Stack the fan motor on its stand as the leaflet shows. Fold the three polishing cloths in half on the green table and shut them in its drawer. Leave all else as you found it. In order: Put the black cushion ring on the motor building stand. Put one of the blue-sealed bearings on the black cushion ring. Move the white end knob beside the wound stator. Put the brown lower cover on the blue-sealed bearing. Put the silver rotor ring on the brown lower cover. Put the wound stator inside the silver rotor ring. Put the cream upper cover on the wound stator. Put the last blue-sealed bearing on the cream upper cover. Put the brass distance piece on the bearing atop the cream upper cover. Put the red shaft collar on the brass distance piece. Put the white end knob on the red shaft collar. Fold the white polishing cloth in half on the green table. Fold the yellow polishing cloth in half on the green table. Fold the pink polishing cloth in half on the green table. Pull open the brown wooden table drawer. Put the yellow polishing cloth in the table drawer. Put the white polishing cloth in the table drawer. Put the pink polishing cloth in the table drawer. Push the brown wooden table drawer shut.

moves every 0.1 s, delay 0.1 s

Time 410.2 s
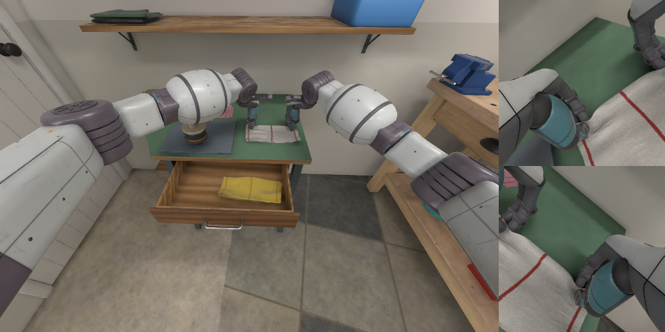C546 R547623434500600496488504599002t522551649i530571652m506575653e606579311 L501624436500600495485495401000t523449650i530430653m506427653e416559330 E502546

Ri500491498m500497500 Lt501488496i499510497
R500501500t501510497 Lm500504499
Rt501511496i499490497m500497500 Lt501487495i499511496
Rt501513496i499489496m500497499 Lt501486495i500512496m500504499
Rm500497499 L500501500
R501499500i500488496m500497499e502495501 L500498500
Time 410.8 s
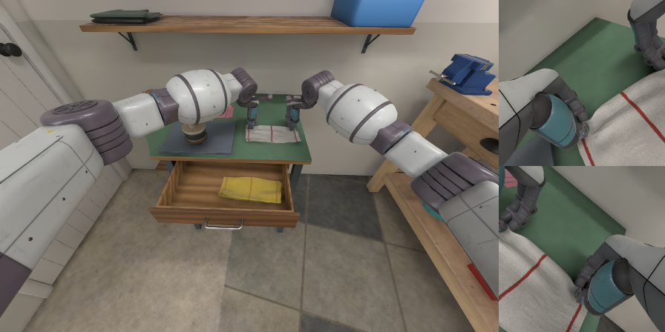C546 R547623434500600495488505599000t522552650i529570653m506570652e606579311 L501624436500600495485495401000t522449650i529430653m506430653e416559331 E502546

R501496500t502513495 L500495500t501485494i500513495m501504498
R500490499i500487496m501496499 L500490499
R499486498t501514495 L500486498i499513495
R499484498i499487495 L500484498
R500485498t501515494i499486495m500496499 L500485498
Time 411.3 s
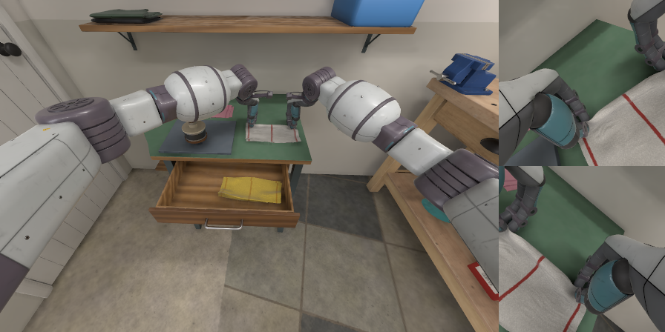C546 R547619433500600495487505599000t522552651i530570654m506569652e607576311 L501620436500600495485495401000t522449650i530430654m507431653e415557330 E502546

R500486498 L500486498
R500486498 L500486498e497490501
R500488498t502516494 L500489498
R500491499m500496498 L499492499
L499495500
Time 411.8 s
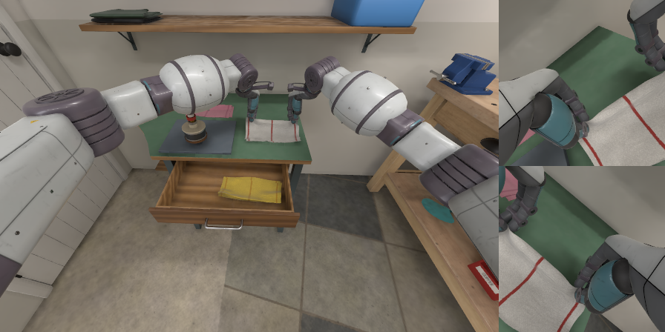C546 R547611432501600495488505599000t522551651i530570654m506568653e608574311 L501613435499600495485495401000t522449650i530430654m507431653e414553331 E502546

hold
Ri500485495
R500500500
Ri499485494
Rt502517493m500496498
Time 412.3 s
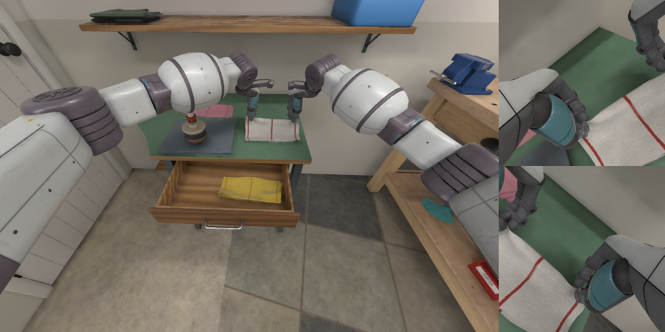C546 R547610432501600495488505599000t522551651i531569654m506568653e608573311 L501611435499600495485495401000t522449650i530430654m507431653e413552331 E502546

hold
hold
R500496498 L500496498
R499490495 L500491495
R499482491 L499482491
R498476488e508489498 L498477488
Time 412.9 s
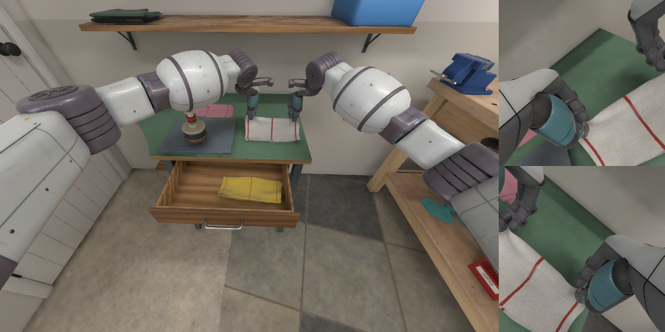C546 R547608431500600495488505599000t522552651i530569654m506568653e609573311 L501609433500600495485495401000t522449650i530430654m507431653e412552330 E502546

R498474487 L497474486
R497474486 L497474485
R496478483 L496477484
R496479481 L496480482e485488496
R495483479 L495483479e482489494
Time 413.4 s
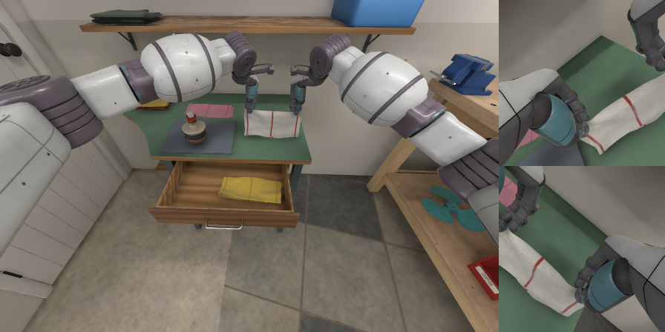C546 R545595423501600496488504599000t522552651i530569654m506568653e613569309 L499596425500600495485495401000t522449650i530430654m507431653e406547329 E502546

R494485476 L494485476e481491493
R493487474 L493488474
R492490473 L493490473
R492493473e511496493 L492493473
R491495473e510497493 L491495473
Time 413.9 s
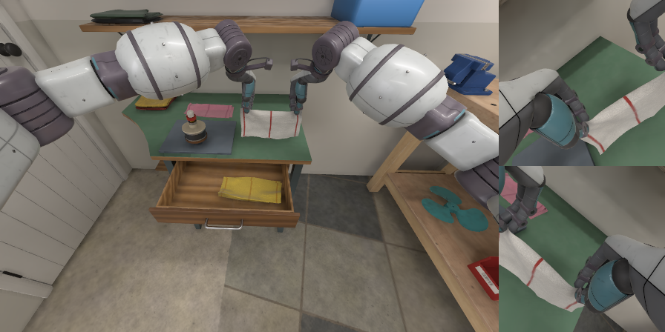C546 R542588410501600496488504599000t522552651i530569654m506568653e619568306 L495589412500600496485496401000t522449650i530430654m507431653e396543325 E502546

R490497472 L490497472
R489499472 L489498472
R489500472 L489501472e481499490
R488501472 L489501472e480498489
R489501472 L489501472e480499488
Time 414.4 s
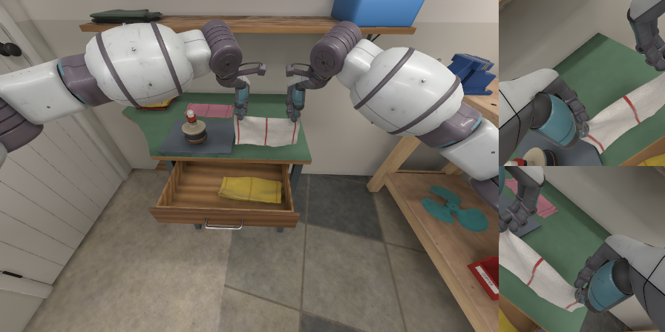C546 R536587395501600496488504599000t522552651i530569654m506568653e624568302 L490588397499600496485496401000t522449650i530430654m507431653e385542319 E502546

R489500472 L489501472e481500488
R489500472 L489501472e482500488
R488502472 L488502473e483501488
R488502473 L489501473e483501488
R489503472 L489503472e484501488
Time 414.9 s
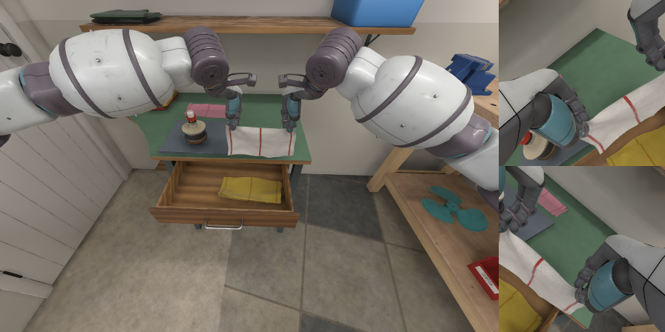C546 R530588380500600496488504599000t522552651i530569654m506568653e627570299 L484589382500600496485496401000t522449650i530430654m507431653e374543313 E502546

R491503472 L490504472e485501488
R492503472 L492505472e485501488
R493506472 L493507472
R493508472 L493508472
R494509472 L494508472
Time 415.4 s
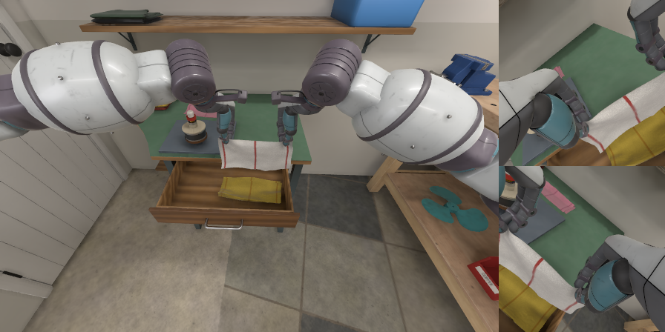C546 R526590365500600496488504599000t522552651i530569654m506568653e629572296 L479591367499600496485496401000t522449650i530430654m507431653e366544306 E502546

R494509472e504503495 L494509472
R494509473 L495510473e489502490
R495511475 L495511474e489502490
R496515478 L496514478e492504492
R497519481 L497519481
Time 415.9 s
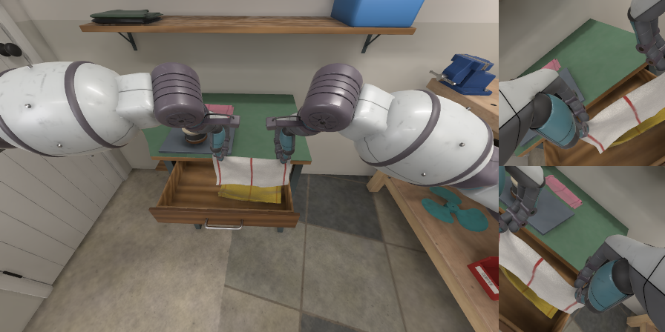C546 R523595350501600496488504599000t522552651i530569654m506568653e631575293 L476596353500600496485496401000t522449650i530430654m507431653e360546301 E502546

R497522485 L498523486
R498526489 L499526489
R499524492 L500524492
R500519494 L500518495
R500510497 L499511497
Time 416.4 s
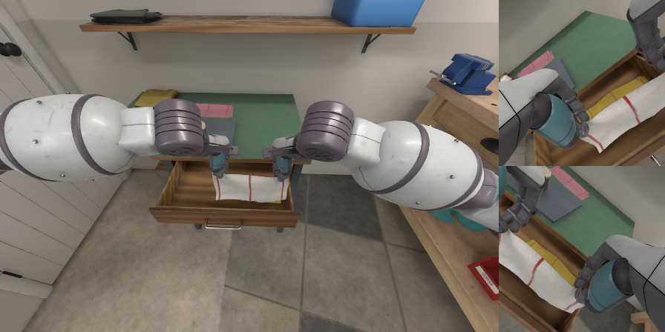C546 R522607344501600495488505599000t522552651i530569654m506568653e632581289 L475608346499600495485495401000t522449650i530430654m507431653e358552298 E502546

R500504499
hold
hold
hold
hold
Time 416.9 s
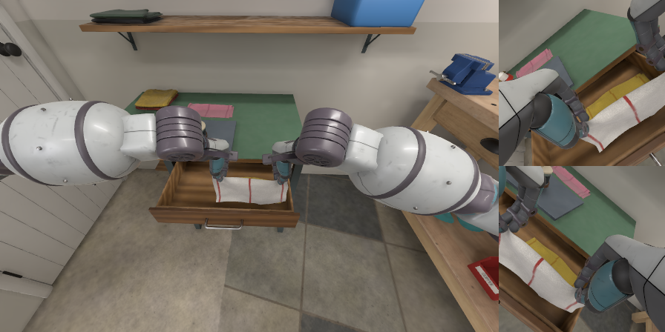C546 R521609343501600495488505599000t522552651i530569654m506568653e632582287 L475610346499600495485495401000t522449650i530430654m507431653e357553297 E502546

L501500500
L501499500
hold
hold
hold
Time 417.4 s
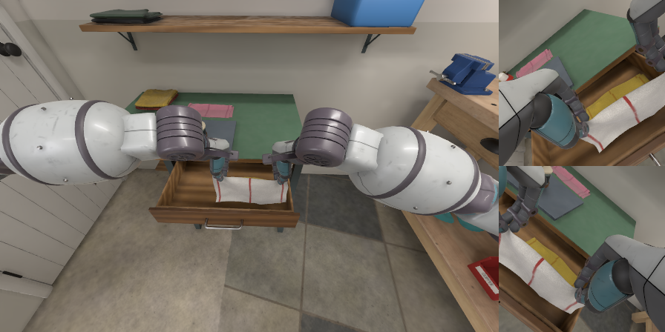C546 R521609343501600495488505599000t522552651i530569654m506568653e632582287 L475610346499600495485495401000t522449650i530430654m507431653e357553297 E502546

hold
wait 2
R500503499 L500503499
R500507498 L499507498
R500511496 L499511496e498502498
R499513495 L500513495
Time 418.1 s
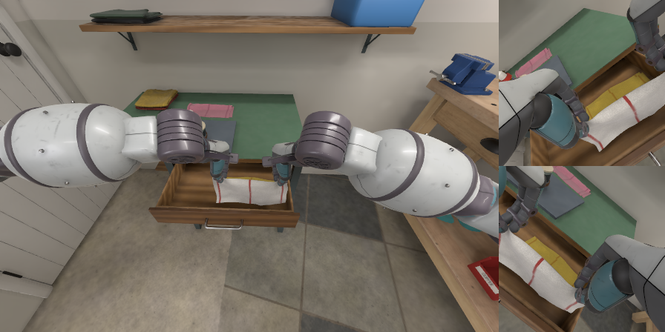C546 R521611343501600495488505599000t522552651i530569654m506568653e633583287 L475612345499600495485495401000t522449650i530430654m507431653e357554297 E502546

R499515494 L500514495
R500515495e502503495 L500515495
R500515496 L499515496
R499515497 L499515496
R499515498499500500500 L499515498499500500500
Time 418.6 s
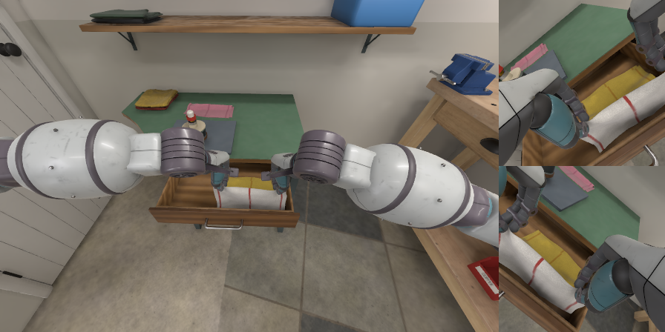C546 R521619340501600495488505599000t522552651i530569654m506568653e634586284 L475620343499600495485495401000t522449650i530430654m507431653e357557296 E502546

R500514500 L500515501
R500514504498500500500 L500515504499500500500
R500514507 L501514507498500500500e503502503
R500513509498500500500 L501512509
R501512510 L501511511499500500500
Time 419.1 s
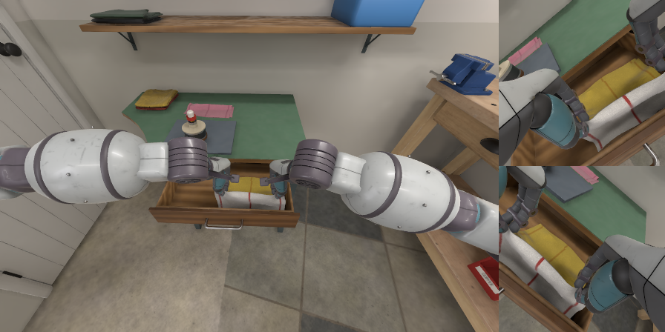C546 R521626342501600493488508599000t522552651i530569654m506568653e633589283 L475627344499600492485492401000t522449650i530430654m507431653e358561296 E502546

R501511511498500499500 L500511511498500500500
R501511511 L500511511
R500510512499500500500 L500511511498500500500
R500511511498500500500 L500511511
R501511512498500500500e497499504 L501510512499500501500
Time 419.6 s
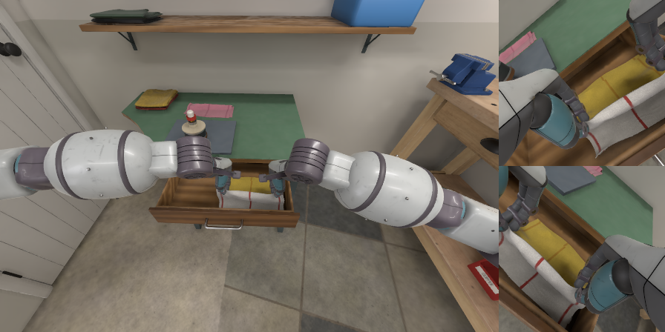C546 R521632347502599489488511599000t522552651i530569654m506568653e631591284 L475633350499599489485489402000t522449650i530430654m507431653e360563298 E502546

R500511512498500500500 L501510512498500501500
R501510512t502517494 L501510512498500500500
R501510512498500500500 L500511513498500500500
R501510512498500500500 L500510512498500500500e506500505
R500510513498500500500m501495498 L501510512498500500500
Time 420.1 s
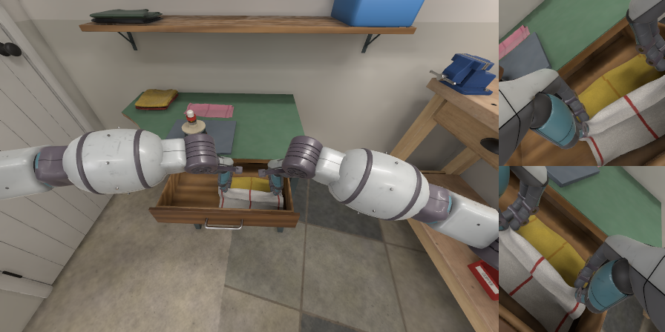C546 R522638354502599485488515598000t521552651i530570654m506568653e629591286 L476639356498599485485485402000t522449650i530430654m507431653e363565300 E502546

R500510512497500500500 L500509513498500500500
R500509512497500499500 L500509513497500501500
R501507511498500499500m500495498 L500507511497500501500
R501505508498500500500 L501505508498500500500
R500502504
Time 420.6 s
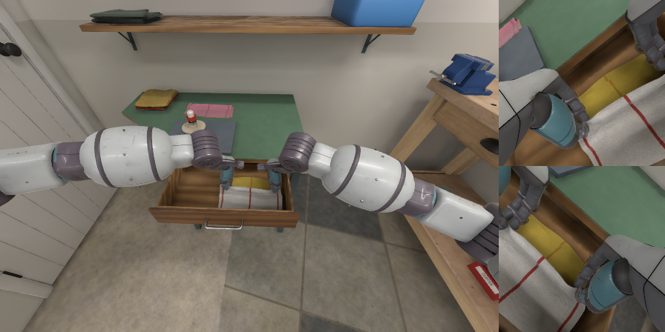C546 R522643360503598480488520597000t522552651i530570654m506568653e625593288 L476644362497598480485480403000t522449650i530430654m507431653e367565303 E502546

L500500501
hold
hold
hold
R500499500t502511496i499489496m500497499
R500499500501500500500t501500500i500497499m500502501 L500499500t501491497i500509497m500502499
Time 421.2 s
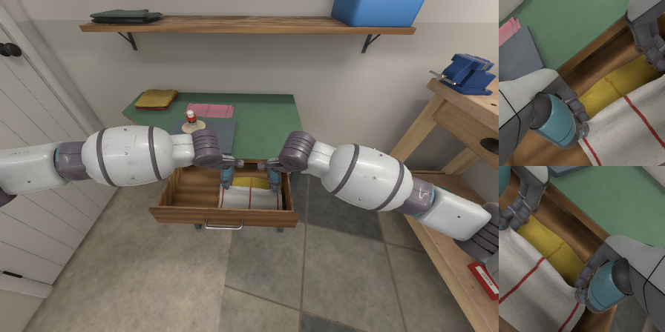C546 R522643360503598479488521597000t521552651i530570654m506568653e625593289 L476644363497598480485480403000t522449650i530430654m507431653e367566303 E502546

R500499500t500493502i500501500m500504501 L500498499501500500500t500501501i500502500m499498501
R500499499t500488502i500506500m500508501 Lt499510503i500495501m499494502
R500499500501500500500t500492502i500503501m500503501 L500499500i500496501m500495502
R500499500t500494500i500504500m500503500 L500499500501500500500t500511502i500492501m500494501
R500499500t500498500i500501500 L500499500t500503500i500499500m500499500
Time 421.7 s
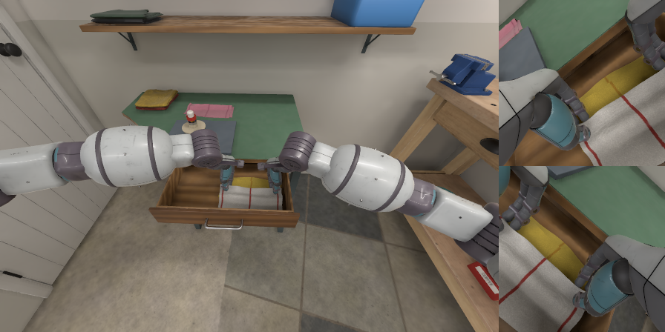C546 R522642360503598481488519597012t521542653i530574655m506574654e625593288 L476643363497598481485481403009t521456653i530427655m506426655e367566303 E502546

Rt500496500i500504500m500504500 Lt500504500i500497500m500497500
R500499500501500500500t500499500i500501500m500501500 L499499500t500501500i500500499m500500499
R500499500t500496500i500504500m500504500 L500499500501500500500t500504500i500496500m500496500
Rt500499500i500501500m500501500 L500499500t500501500i500499500m500499500
R500498500501500500500t500496500i500504500m500504500 L500499500t500504500i500496500m500496500
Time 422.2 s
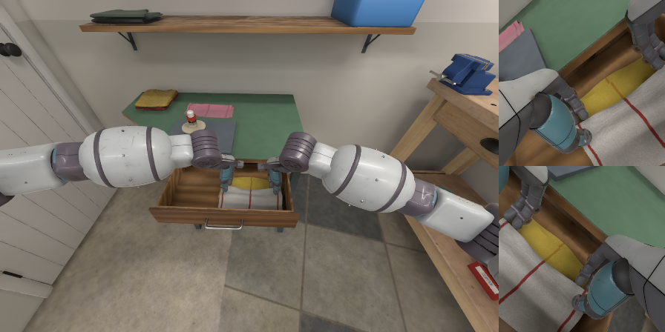C546 R522642360503598482488518598020t521538653i530578655m506578654e625593288 L476643363498598482485482403020t521463653i530422654m506422654e366566303 E502546

R500498500t500499500i500501500m500501500 L500498500501500500500t500501500i500498500m500499500
R500493499501500500500t500496500i500504500m500504500 L500493500t500504500i500495500m500495500
R500487499502500500500t500499500i500501500m500501500 L500487499502500499500t500501500i500499500m500499500e497493499
R500479499504500501500t500496500i500504500m500504500 L500479499504500499500t500504500i500496500m500496500e494489498
R500475499505500501500t500499500i500501500m500501500 L500474499505500499500t500502500i500499500m500499500e495489498
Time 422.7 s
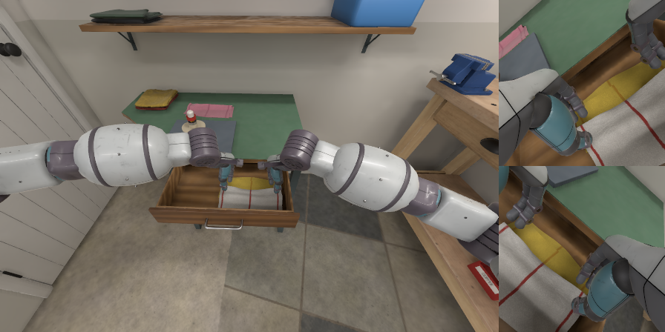C546 R522638360502599485488515598027t521535653i530581655m506582654e626592288 L476639363498599485485485402028t521466653i530418654m506418654e365564302 E502546

R500472499505500501500t500496500i500504500m500504500 L499472499505500499500t501504500i500496500m500496500e494489497
R499472499505500500500t500496500 L498471499505501499500
R497471499505500500500i500503500e502488505 L496471498505501500500
R496471499504501501500t501499500i500501500e501488506 L495472498504501500500t500501500
R496472498504501501500t501499500i500501500m500501500e500490506 L495472498504501499500t500501500m500499500
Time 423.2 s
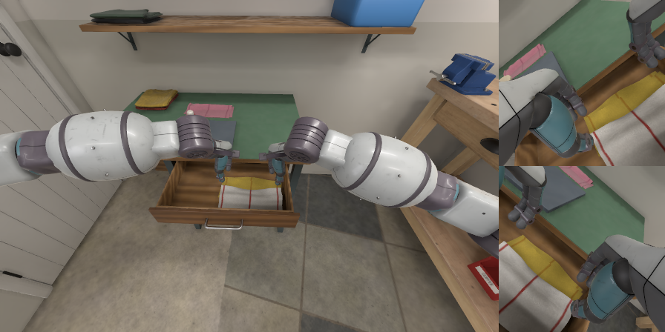C546 R521624360501600494487506599036t521530653i530586655m505586654e628587289 L475625363499600494484494401036t522470653i530414654m506414654e361558300 E502546

R496473498504501500500i500501500 L496472499504501499500
R496472499505500500500t500499500 L496471499505501499500
R496471499505500500500 L495472499505501499500
R496472498504500501500 L495472498504501499500e492487493
R496472499504501501500 L495472499504501499500e494486494
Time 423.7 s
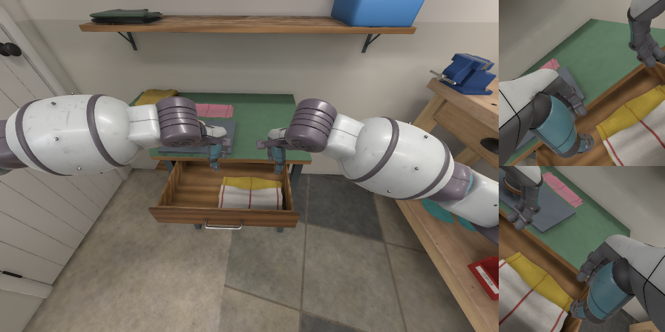C546 R519607359500600503489497599038t521529653i530587655m505587654e628582292 L472608362501600503482504402037t522471653i530414654m506413654e357553297 E502546

R496472500504500500500 L495472499504501500500e493487494
R495472500504500500500 L495473499504501500500e493489494
R496472500504500500500 L495472500504501499500e493489493
R496473499504500500500 L495473500504501499500
R497478499503500500500 L496477499503501499500
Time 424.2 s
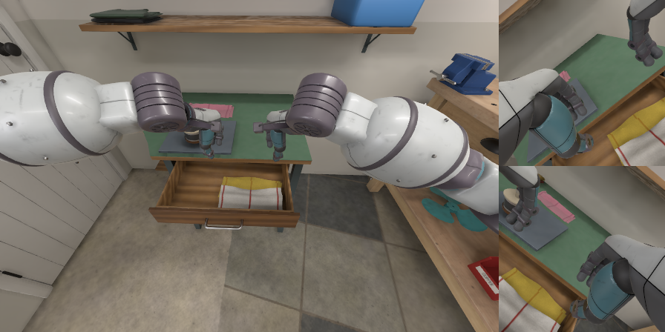C546 R517592359499599511489489599038t521529653i530587655m505587654e627577296 L469593362503599511480511403037t521471653i530414654m506413654e353546293 E502546

R498485500502500500500 L497484499502500500500
R499492501 L499492500501500500500
R499498500501500500500 L500498501
R500500500
hold
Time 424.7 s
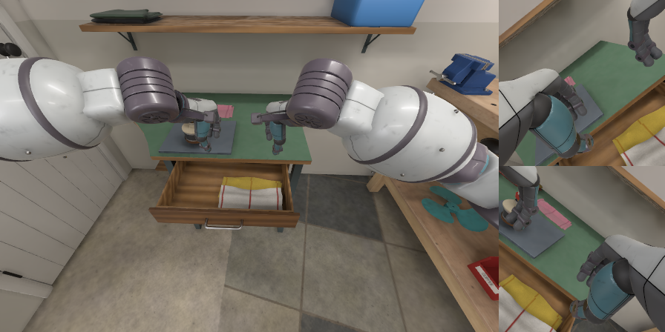C546 R516587359499599514489486598038t521529653i530587655m505587654e625575298 L469587362503599514480514403037t521471653i530414654m506413654e351544291 E502546

hold
B501502500
B503507500
B506513500
B509519501
B511524501
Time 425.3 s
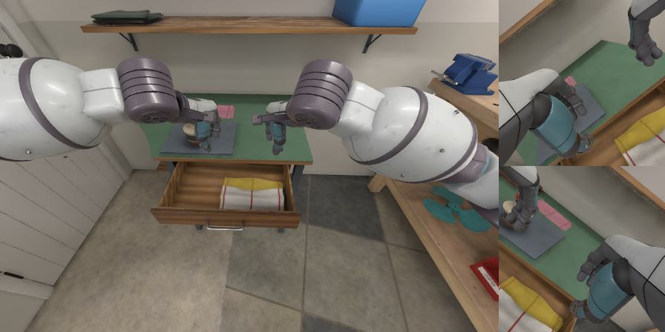C546 R516587360499599514489486598038t521529653i530587655m505587654e624575298 L468587362503599514480514403037t522471653i530414654m506413654e350544292 E502546

B513528501
B514531500
B515534500
B516536501
B517537501
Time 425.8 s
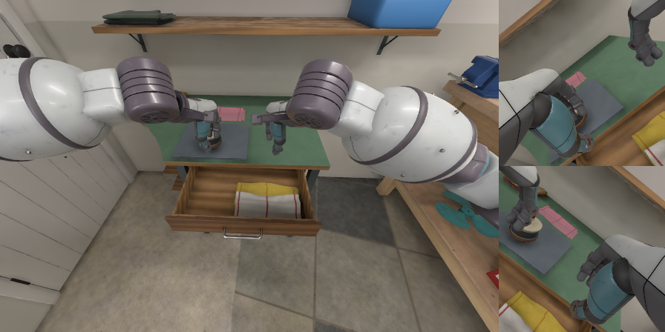C546 R516587359499599514489486598038t521529653i530587655m505587654e623575299 L468587362503599514480514403037t522471653i530414654m506413654e349544292 E502546

B518537501
B517536501
B516535501
B515532501
B514529501
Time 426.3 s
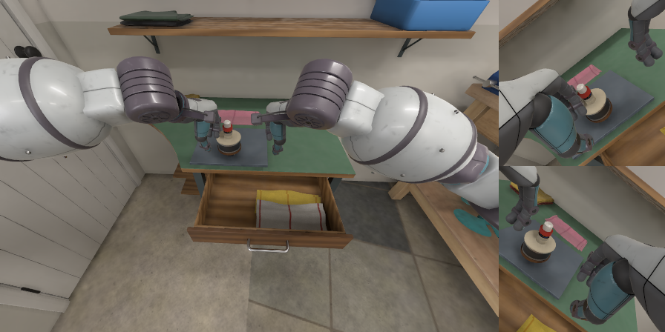C546 R516587359499599514489486598038t521529653i530587655m505587654e626575298 L469588362503599514480514403037t521471653i530414654m506413654e351544291 E502546

B512526501
B509521500
B507516500
B505511500
hold
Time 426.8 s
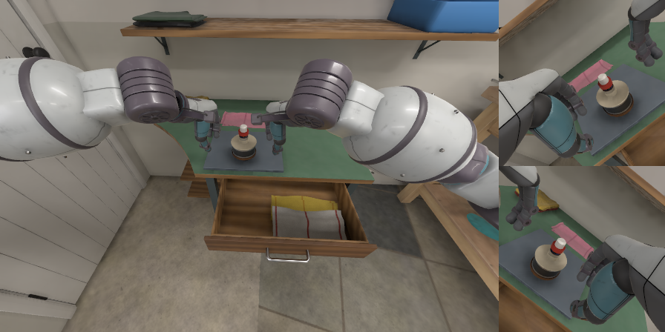C546 R516587359499599514489486598038t521529653i530587655m505587654e626575298 L469588362503599514480514403037t521471653i530414654m506413654e352544291 E502546

hold
hold
hold
R499500500
hold
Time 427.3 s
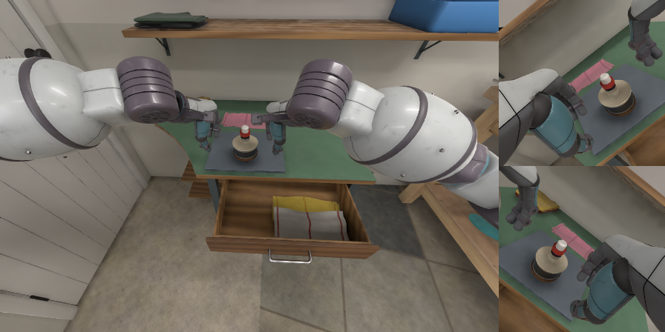C546 R516587360499599514489486598038t521529653i530587655m505587654e625575298 L468587362503599514480514403037t521471653i530414654m506413654e351544291 E502546

hold
hold
R501501507 L500500507
R501501515 L500501515
R501503524 L501503523
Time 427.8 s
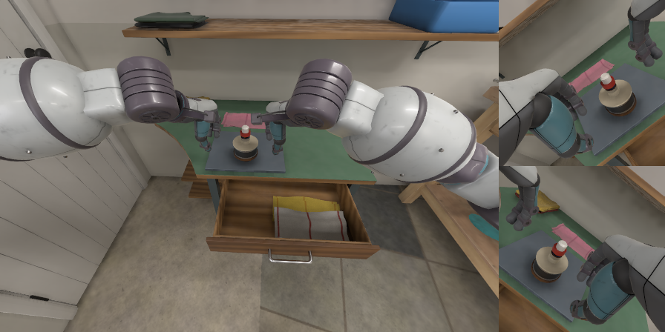C546 R516587361499599514489486598038t521529653i530587655m505587654e625575298 L468587363503599514480514403037t521471653i530414654m506413654e351544292 E502546

R501503530 L501504530
R502503532499500500500 L501504533499500500500e511500512
R503503533 L501503533e511498512
R503503533 L502502532500499500500e511500512
R502503532 L501503532e512503512
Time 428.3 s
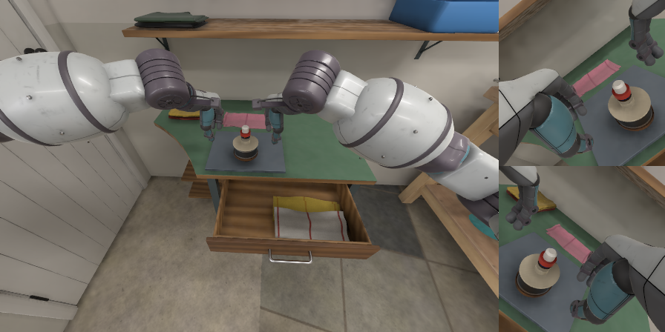C546 R517588375499599512489488599038t521529653i530587655m505587654e622575301 L469589378503599512480512403037t521471653i530414654m506413654e356545297 E502546

R502503532500499501500 L501503533e512502512
R502504533 L500504533e511501511
R501506532 L501506532
R501508531e491499507 L501507531500500500500
R501511530500500500500e491499507 L502510530
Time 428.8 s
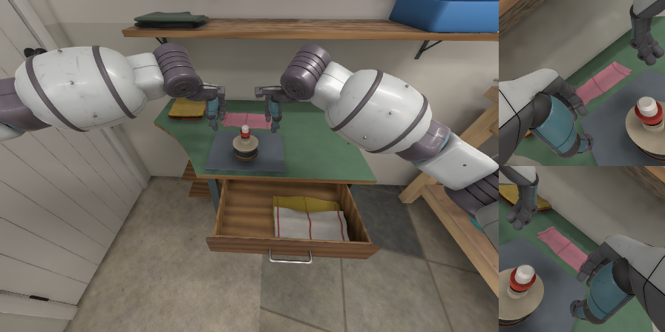C546 R518590393498599512488488599038t521529653i530587655m505587654e617575304 L470591396503599512481512403037t521471653i530414654m506413654e363546304 E502546

R500512530e489501507 L502512530500500500500
R500514530500500500500e487503507 L502514529
R500514530e487503507 L501514530500499500500
R500514529500500500500e487503507 L502514529
R500514529e486502508 L502514530500500500500
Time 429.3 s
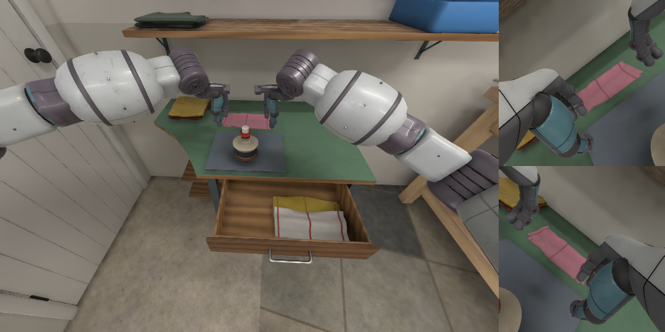C546 R518597409499599510488490599038t521529653i530587655m505587654e611575309 L471598412502599510481510402037t521471653i530414654m506413654e371548310 E502546

R500514529500500500500 L501513530
R500514530 L501514529500500501500
R499514530 L502514529
R500513530500500500500 L503513530500500500500e521505512
R500512530499500500500 L502511530499500500500e523503513
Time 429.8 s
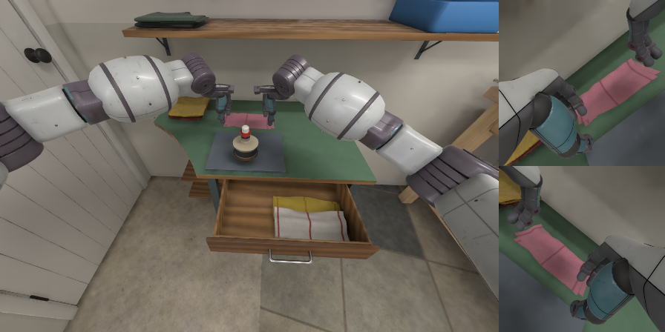C546 R518604425499600509488491599038t521529653i530587655m505587654e602576313 L471605427501600509481509402037t521471653i530414654m506413654e381552317 E502546

R500511531499501500500 L501510531e524502513
R500511531499501500500 L502510531499500500500e527502514
R500509532498500500500 L502508532498500501500
R501508532498500499500 L503507532498500501500
R501508532499500499500 L503507532499500501500
